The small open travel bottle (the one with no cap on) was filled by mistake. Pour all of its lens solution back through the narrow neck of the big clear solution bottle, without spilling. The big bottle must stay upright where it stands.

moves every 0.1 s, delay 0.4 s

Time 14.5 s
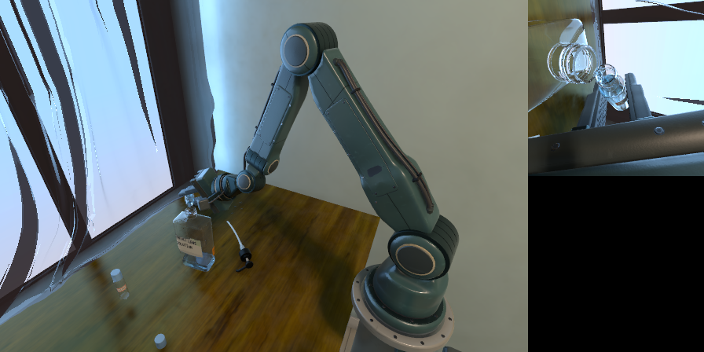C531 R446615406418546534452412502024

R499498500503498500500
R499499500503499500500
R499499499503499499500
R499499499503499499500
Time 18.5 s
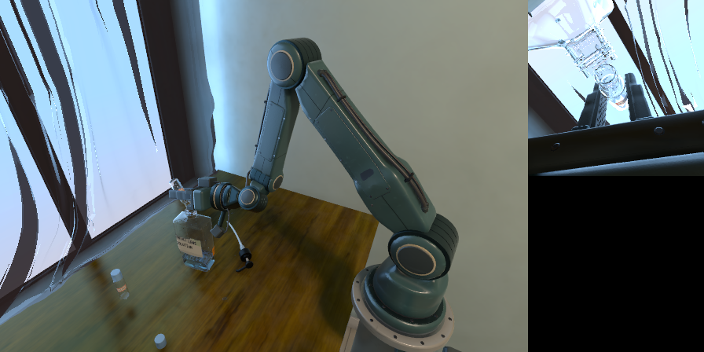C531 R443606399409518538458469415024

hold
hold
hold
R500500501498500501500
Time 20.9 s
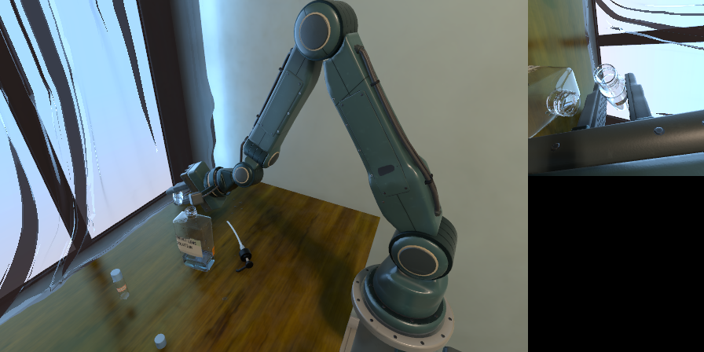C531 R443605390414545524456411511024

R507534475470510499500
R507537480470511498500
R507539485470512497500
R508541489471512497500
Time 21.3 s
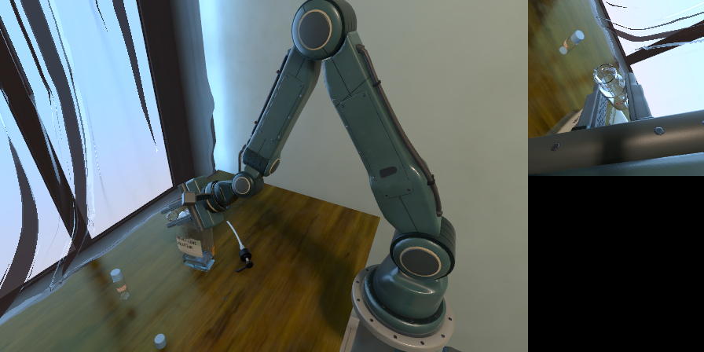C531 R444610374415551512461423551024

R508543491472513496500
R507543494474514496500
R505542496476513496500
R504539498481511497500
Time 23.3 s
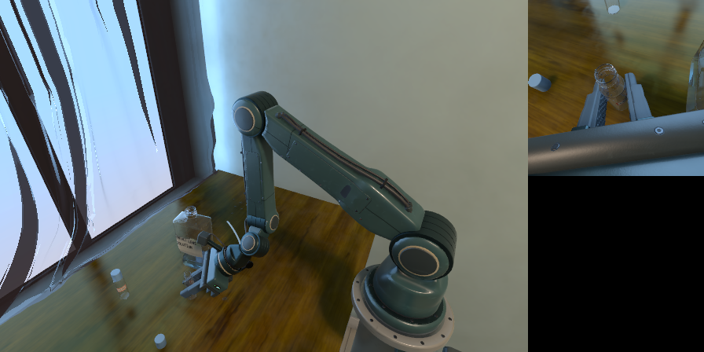C531 R451656363421562494492500600024

R501500500
R505497500
R510492501500500500520
R518483502
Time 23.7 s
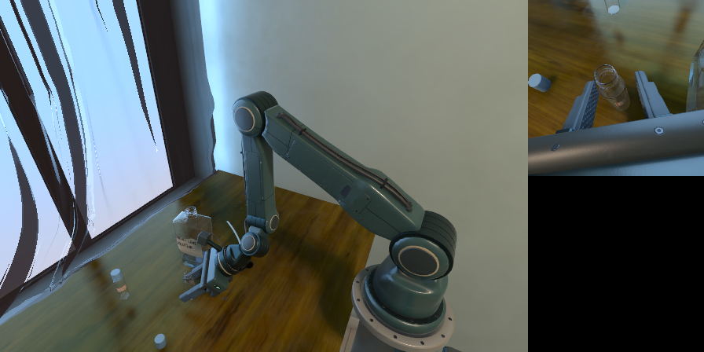C531 R451656363421562494492500600047

R524476502500500500524
R527470502
R525469502
R518475501
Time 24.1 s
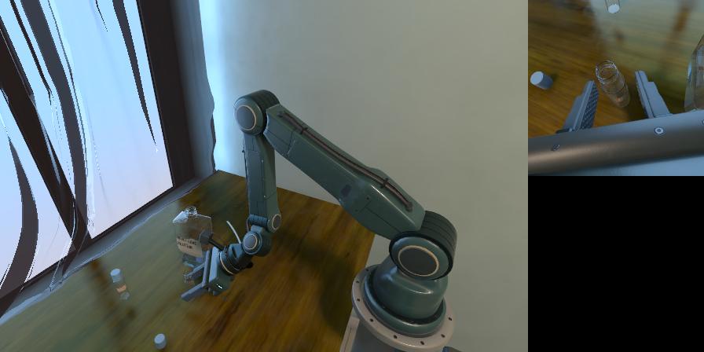C531 R453654363421562494492500600047

R512483500
R505492500
hold
hold
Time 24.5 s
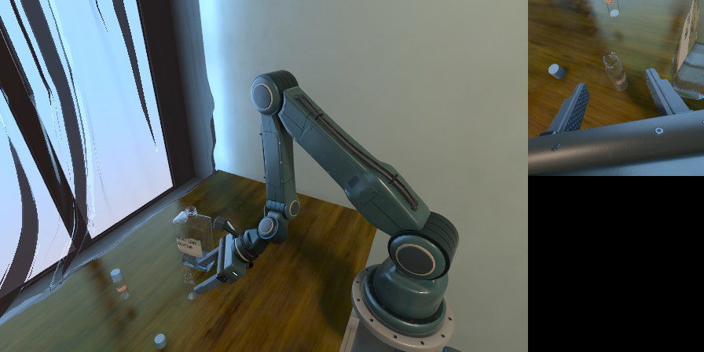C531 R462644364422562494492500600071

hold
hold
hold
hold
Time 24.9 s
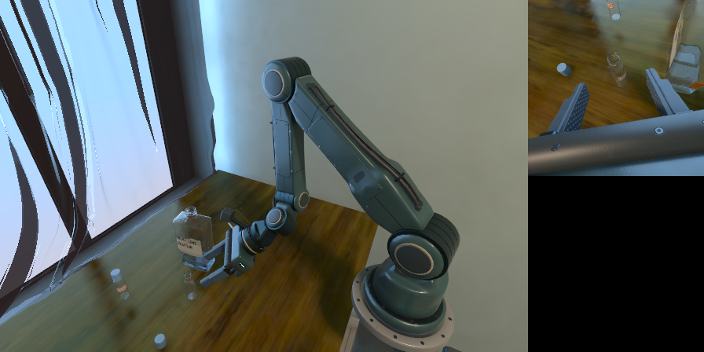C531 R466639364421562494492500600071

hold
hold
hold
hold
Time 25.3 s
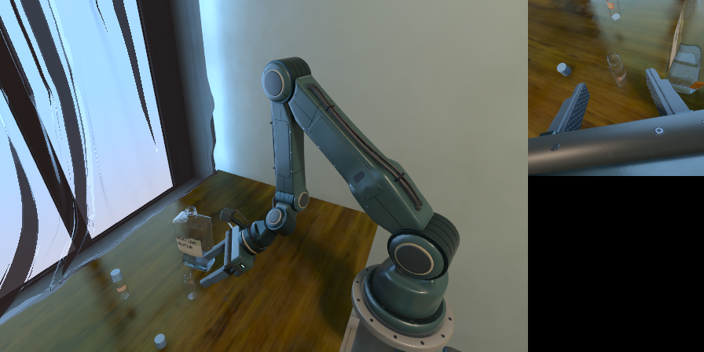C531 R466639364421562494492500600071

hold
hold
hold
hold
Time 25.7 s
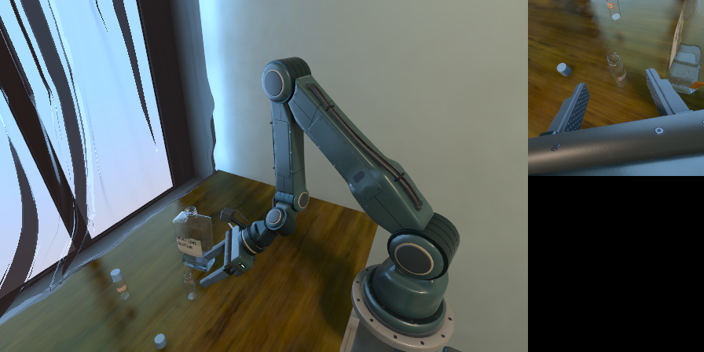C531 R466639364421562494492500600071

hold
hold
hold
hold
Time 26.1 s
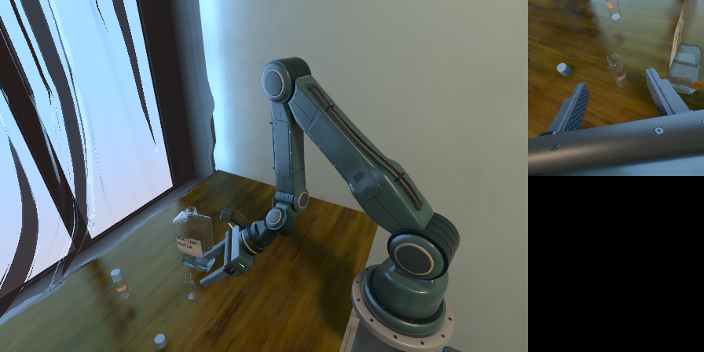C531 R466639364421562494492500600071

done
